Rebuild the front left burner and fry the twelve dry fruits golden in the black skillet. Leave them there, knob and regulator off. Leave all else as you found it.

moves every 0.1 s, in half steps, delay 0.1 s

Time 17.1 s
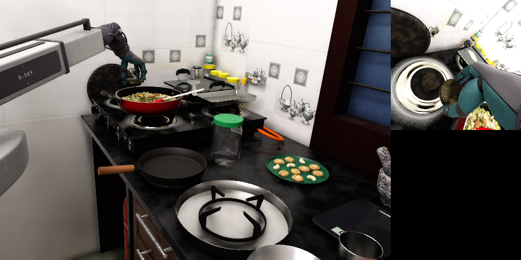C521 R433573583503600502563497578064t515506624i521584623m504585623r488577619l473576607e410528534

R483514507
hold
hold
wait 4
R504496498
hold
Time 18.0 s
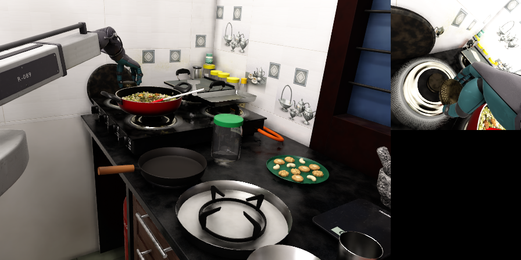C521 R431575585502600503564496577064t515506624i521584623m504585623r488577619l473576607e408530535

hold
Rt499535491i499469496
R501500498
R502504507
R501512520t500536490i498468495m500485497
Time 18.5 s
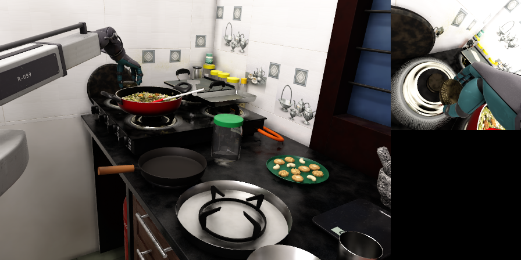C521 R431575585502600503564496577063t514507623i522584623m504586623r488577620l473576607e408530536

R500522537t501537490m500484497
R498532551i499467495
R499540552i499467495
R500540545
R500536527
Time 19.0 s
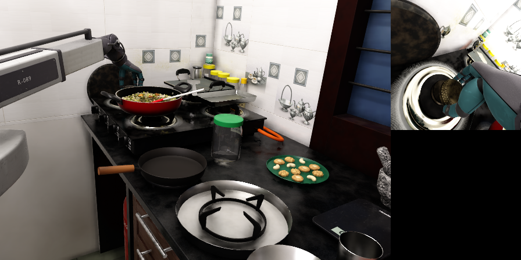C521 R430584597502600503564497577063t514507623i522584623m504585623r487577620l473576607e408538548

R501530511500500500500
R502522501
R503518497
R503512497
R503504497
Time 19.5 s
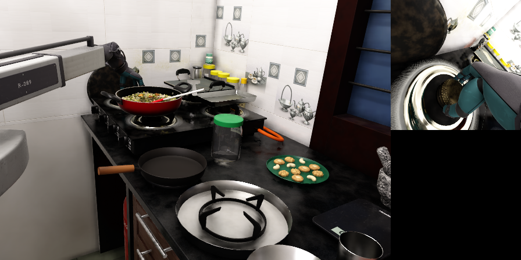C521 R430591599502600502564497577063t514507623i522584623m504585623r487577620l473576607e408544550

R501500498
hold
Rt502537490
hold
Rt502529494i498475497m500488498r501497500
Rt500510499i499492500m500496499r500499500
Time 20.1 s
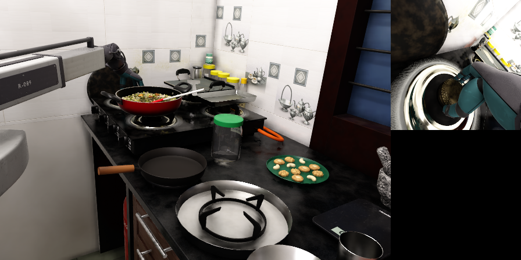C521 R430591599502600502564497577063t514507623i522584623m504585623r488577620l473576607e408544550

Rt499500500i501500500m500501500r500501500
Rt499499500i501500500l500501500
Ri500501500m500501500r500501500l500502500
Rt499500500r500502500
Rt500498499i500502500m500503500r500504500l500503499
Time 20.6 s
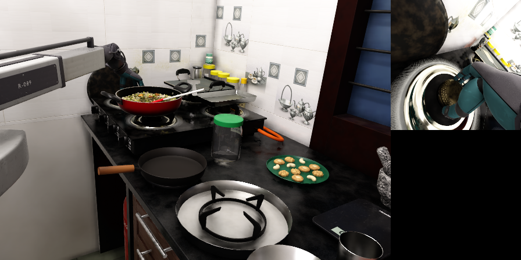C521 R430591599502600503564497577069t514504624i522587623m504588623r487579620l473578607e408544550

Rt500495499i500505500m500506500r500509500l500507498
Rt500494499i499508499m500509500r500514500l500511497
Rt500494499i499509498m500510500r500512500l499514495
Rr500510500l500510496
Rt501499500i500502500m500502500l499508497
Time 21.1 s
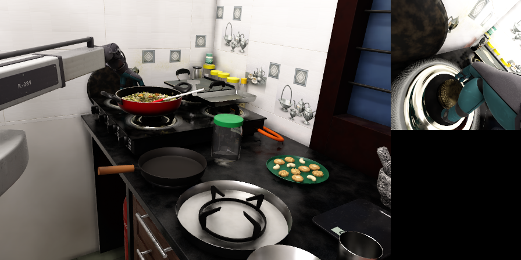C521 R430591599502600503564497577087t514496622i521597621m504599623r487595620l472593603e408544550

Rm500499500l500504498
hold
Rt500501500
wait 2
R503490497
R504480495t500501500i500498501l500502499
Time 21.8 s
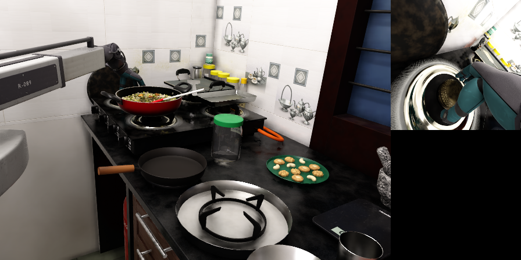C521 R430591599502600502564497577086t515497622i521597621m504599623r487598620l472597601e408543550

R508468488499500502500t500505500i500495501m500496500r500496500l499500500
R513456479t500508500i500492502m500492500r500492500l500497502
R522444460500502503500t500510500i500491502m500490500r500490500l500495503
R529434446499502504500t500511500i500490501m500489500r500490500l500495503
R536434425496502505500t500509500i500490500m500489500r500490500l500494503
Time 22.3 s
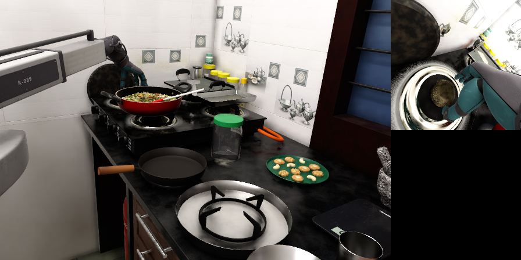C521 R434578592500600502564498577064t515508622i521586623m504588623r487587620l472593603e411532543

R545438409495502506500t500507500i500491500m500489500r500490500l501492503
R549446399496502507500t500505500i500491500m500489500r500489500l501491503
R554452393496500507500t500505500m500494500r500490500l500490503
R555462389495500506500t500506500i500495500m500494500r500495500l500490502
R556468387495502506500t500507500i500496500m500496500r500497499l500490502
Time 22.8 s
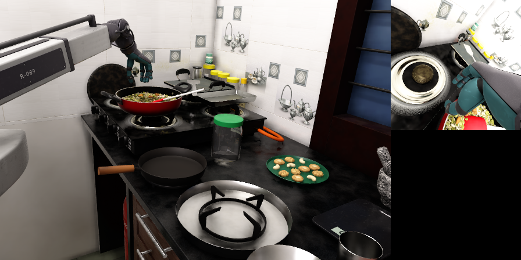C521 R445566569496600499565504576042t515517622i521573623m504574623r487573620l472581607e423520521

R556478387493502508500t500507500l500496501
R558484386493500508500t500508498i500493499m500495499l500497500
R561490386495500506500t500500499i500499500m500499500r500499500l500499500
R561496386496502507500t500501500i500500499l500499500
R561502386496502507500t500499501i500503500
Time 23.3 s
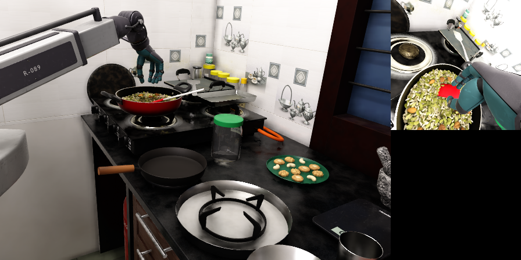C521 R461561536489599495565511575029t515524621i521568623m504569623r487571619l472573608e437516496

R562504387496502505500m500501500
R562508387496502505500
R561510388496504505500
R559514387496504505500
R559514387497504503500
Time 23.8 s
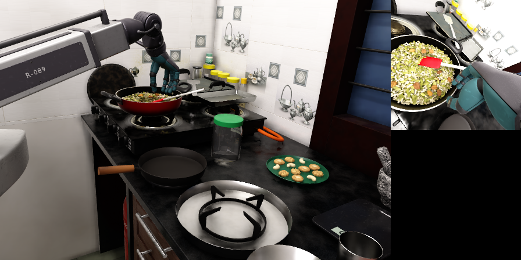C521 R475563510485599493566516573031t515525622i521570623m504570623r487570619l472573608e450518472

R561516386499506502500
R559518387499506502500
R558518386499506502500
R555518386500506500500
R555518383500506500500
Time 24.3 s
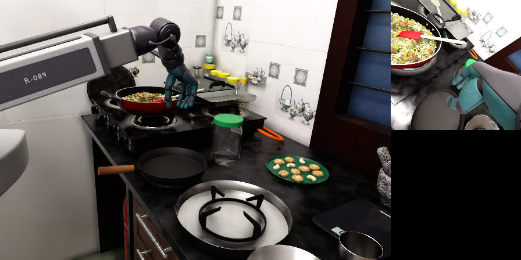C521 R490568480482598494570517570031t515525622i521570623m504570623r487570619l472573608e462522447

R553520385501508498500
R553520385500508497500
R552520386501508496500
R551518385501508496500
R549518383500508494500
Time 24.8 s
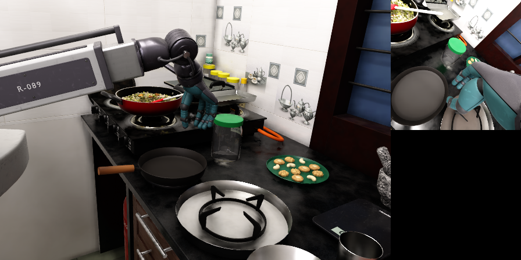C521 R504573450484599497574514565031t515525622i521570623m504570623r487570619l472573608e471527423

R549518383501510493500
R549520383501510493500
R548520382501510490500
R546520384501510490500
R544520387499510489500
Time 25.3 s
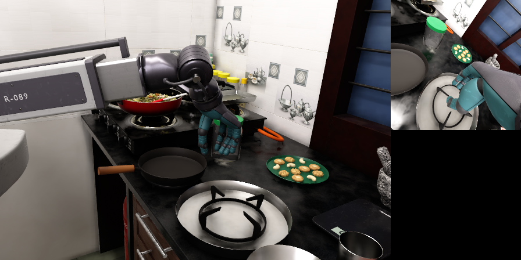C521 R516578419490600500581508559031t515525622i521570623m504570623r487570619l472573608e477532398

R540518394499510489500
R534514410498510490500
R528512426498508493500
R519508448500506494500
R512506468
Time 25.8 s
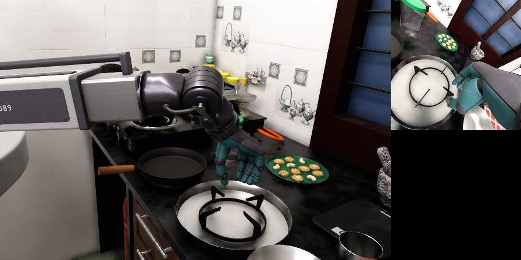C521 R526582394499600501586501552031t515525622i521570623m504570623r487570619l472573608e481536381

R506504484498502499500
hold
hold
R502500501
hold
hold
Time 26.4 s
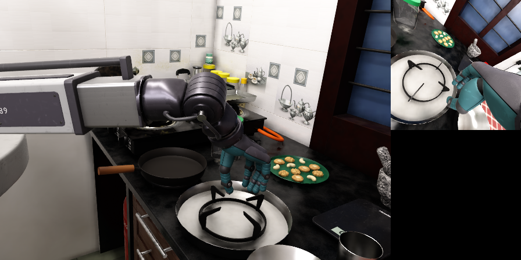C521 R527583392499600500586501551031t515525622i521570623m504570623r487570619l472573608e481536380

R500500500
R499502502
hold
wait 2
R509512505
R517528515
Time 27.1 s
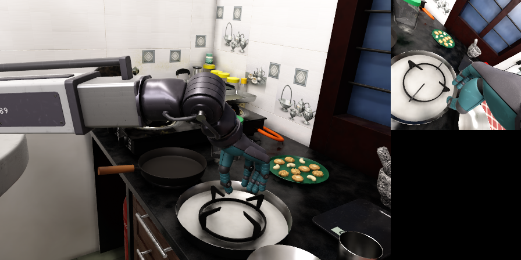C521 R526583393499600500586501551031t515525622i521570623m504570623r487570619l472573608e481537381

R529552528
R538568536501500498500
R538574536
R530570529
R517560517
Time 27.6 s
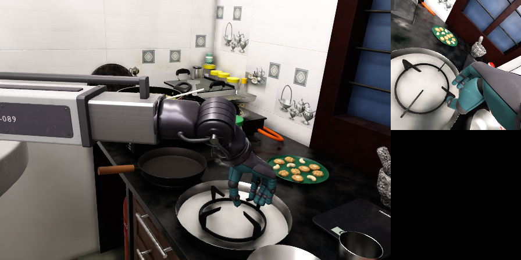C521 R534598401499600500586500551031t515525622i521570623m504570623r487570619l472573608e489551387

R508548507
R503532500
R501520498
R501510498
hold
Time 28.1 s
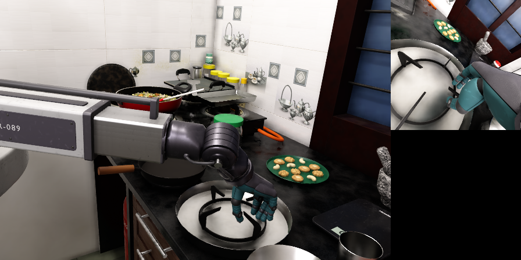C521 R536608402500600500586500551031t515525622i521570623m504570623r487570619l472573608e489558388

hold
Rt500502500m500498500r500499500l500497500
Rt500506500i500496500m500494500r500496500l500494500
hold
Rt500505500i500496500m500494500r500496500l500494500
Rt500505500i500496500m500494500r500496500l500495500
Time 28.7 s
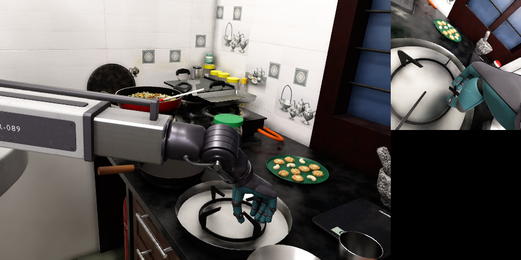C521 R536608402500600500586500551021t515530622i521567623m504565623r487567619l472567608e489558388

Rt500505500i500496500m500494500r500496500l501495500
Rt499505500i500495500m500494500r500496500l501495500
Rt499504500i500495499m500494500r500496500l500495500
Rt500504500i500496499m500494500r500496500l500494499
Rt500505500i500496500m500497500r500496500l500494499
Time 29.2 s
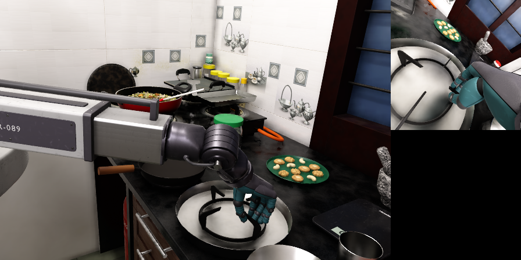C521 R536608402500600500586500551006t515537622i521560622m504556624r487560619l472559608e489558388

R500500500t500501500i500500501m500500499r500496500
Rt500500499r500496500l500499500
Ri500498499r500496500
Ri500495499r500496500
Ri500498500l500499500
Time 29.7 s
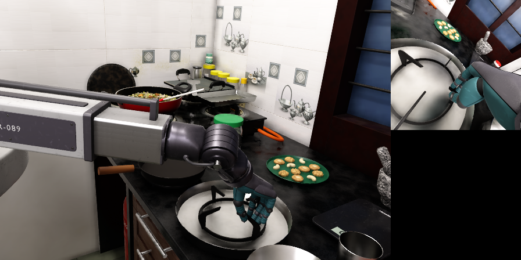C521 R536608402500600500586500551004t515537622i521557621m504555623r487554619l472555607e489558388

Ri500503501r501500500
Ri500501500r500501500
Ri500497499
Ri500497499
Ri500503501
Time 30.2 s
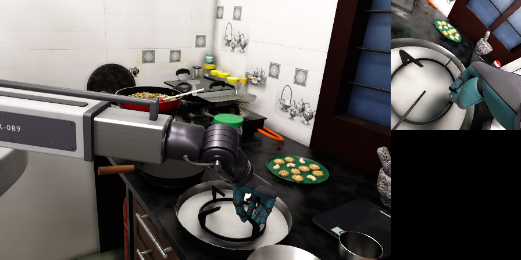C521 R536608402500600500586500551003t515537622i521555621m504555623r487554619l472554607e489558388

Ri500507502
Rt502516494i499500500m501496498r500498499l500502500
Rt505532483i499487496m501490496r501496498
Rt507540473i499478491m501486493r501494497l500501500
Rt506537475i499482492m501485492r501493497
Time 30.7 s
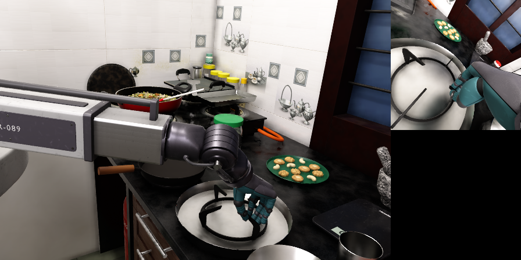C521 R536608402500600500586500551000t516543620i520557621m503554623r488553619l472555607e489558388

Rt506537475i500479491m502483492r501495498l500498500
hold
Rt503537475i496479491r500497499
Ri500478491m501484491
R501498498500500500500
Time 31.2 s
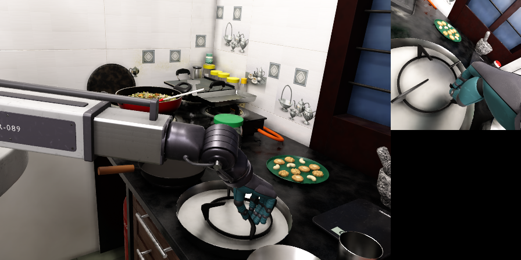C521 R536608402500600500586500551000t518544620i520558622m504553623r488549617l472553607e489558388

R501490498t502535476i500476490
R501478498
R501458498
R501442498
R500434500t501534477
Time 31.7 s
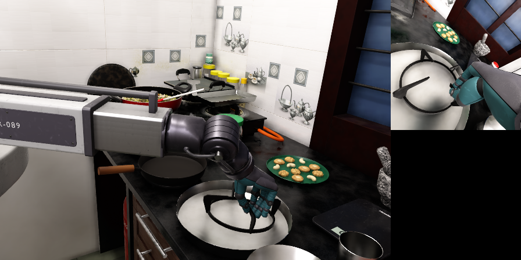C521 R536600402500600500586500551000t519545620i519559622m505551622r488548617l472553607e489551388

R500436500500500500500
R501450498i501475489m501488493
R501468498
R501484498t499533477
hold
